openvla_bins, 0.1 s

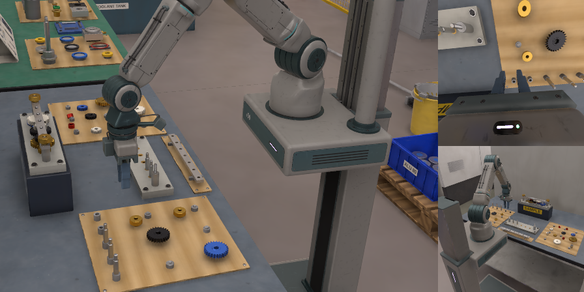R -227 81 1503, -5 89 46, 33 45 -83, 24. Base. Camera 870, 5 -89 -46

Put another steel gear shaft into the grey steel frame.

125 136 113 128 128 128 56 128 128 128
